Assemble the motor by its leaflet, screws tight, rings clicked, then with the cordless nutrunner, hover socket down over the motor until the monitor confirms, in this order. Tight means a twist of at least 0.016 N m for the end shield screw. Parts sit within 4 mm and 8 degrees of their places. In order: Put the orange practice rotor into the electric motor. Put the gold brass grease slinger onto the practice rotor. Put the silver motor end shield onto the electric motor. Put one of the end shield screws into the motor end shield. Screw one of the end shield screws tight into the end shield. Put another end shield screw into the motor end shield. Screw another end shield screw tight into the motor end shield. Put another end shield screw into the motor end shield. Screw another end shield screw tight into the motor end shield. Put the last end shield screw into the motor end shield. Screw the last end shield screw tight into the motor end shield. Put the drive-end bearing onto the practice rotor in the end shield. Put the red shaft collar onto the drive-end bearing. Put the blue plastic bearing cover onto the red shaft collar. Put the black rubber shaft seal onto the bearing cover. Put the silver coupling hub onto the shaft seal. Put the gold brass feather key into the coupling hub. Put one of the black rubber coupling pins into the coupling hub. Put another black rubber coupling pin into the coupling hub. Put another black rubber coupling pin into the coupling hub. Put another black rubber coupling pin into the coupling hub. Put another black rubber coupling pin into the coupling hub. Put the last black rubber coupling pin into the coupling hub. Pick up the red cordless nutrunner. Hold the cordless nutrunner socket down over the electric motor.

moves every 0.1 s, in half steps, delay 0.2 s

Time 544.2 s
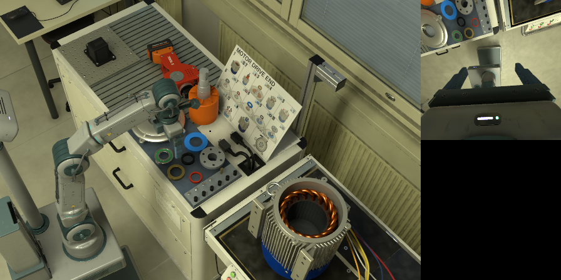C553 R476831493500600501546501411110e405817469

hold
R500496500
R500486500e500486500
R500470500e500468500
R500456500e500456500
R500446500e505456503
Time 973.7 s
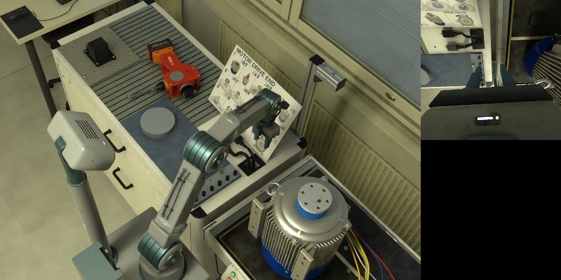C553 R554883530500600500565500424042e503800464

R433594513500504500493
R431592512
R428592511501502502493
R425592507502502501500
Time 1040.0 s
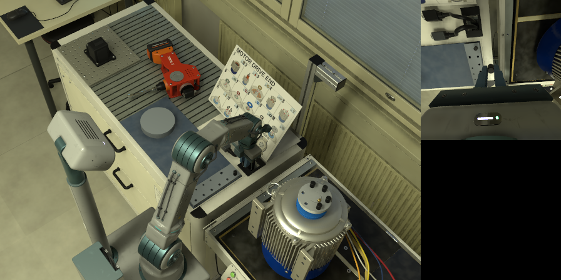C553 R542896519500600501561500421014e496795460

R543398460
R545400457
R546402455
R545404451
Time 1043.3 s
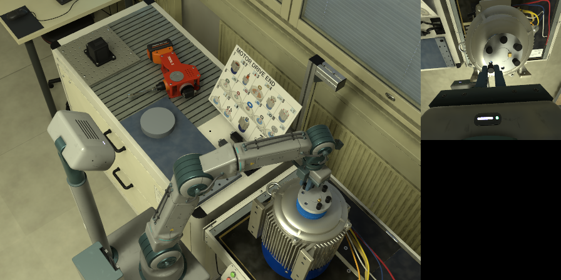C553 R581836457500600500561500421014e496790437

R500510500
R500510500
R499510498
R499508498500490500500
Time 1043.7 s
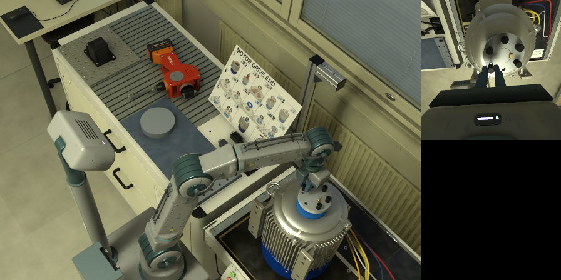C553 R580839458500600500561500421014e496790437

R500508500500476500500
R500508500500464500500
R500506500500460500500
R500506500500460500500
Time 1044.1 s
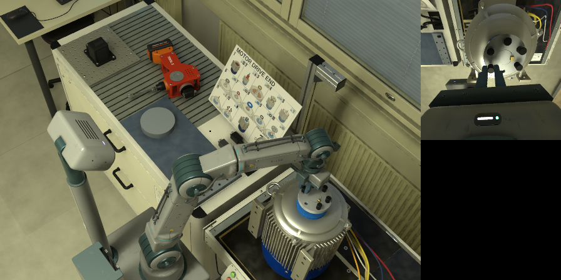C553 R580840457500600500569500428014e496789437

R500506500501460502500
R500506500501460502500
R500506500500460500500
R500506500500460500500
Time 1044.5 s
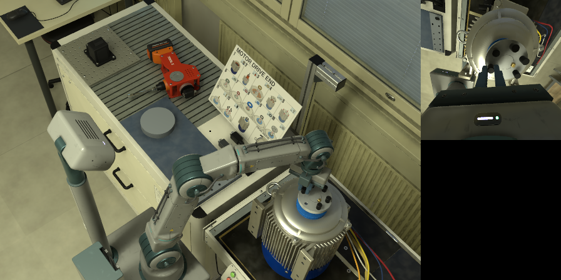C553 R580842457500600500587500451014e496789436

R500504500500460500500
R500502500500468500500
hold
R500500500500496500500
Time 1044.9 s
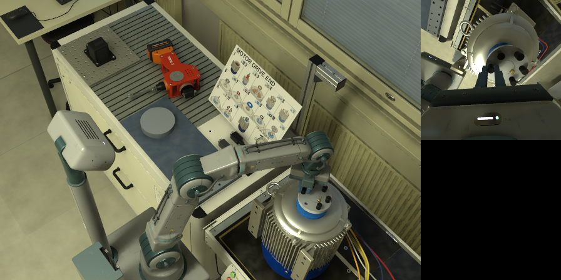C553 R580843457500600500597500478014e496789436

hold
hold
R500500500500500500510
hold
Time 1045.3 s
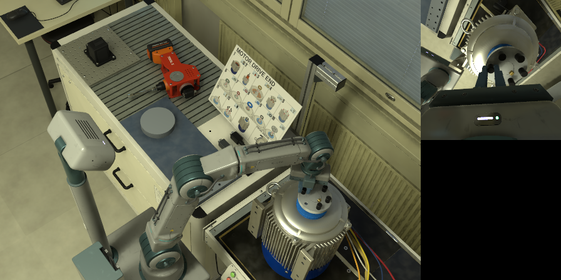C553 R580843457500600500598500482014e496789436

hold
hold
R500490500
R500476500
R493464512
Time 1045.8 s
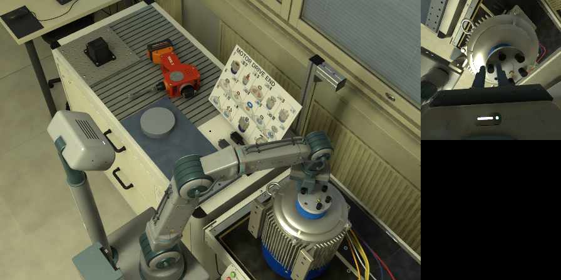C553 R580843457500600500598500482024e496789436

R478462535
R462474562500502500500
R453494583500504500500
R448516592500506500500
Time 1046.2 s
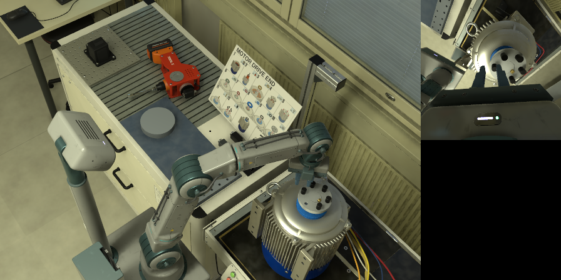C553 R578836462500600500598500482024e495789436

R448530592500508500500
R447542588500510500500
R450550585500510500500
R452556583500510500500
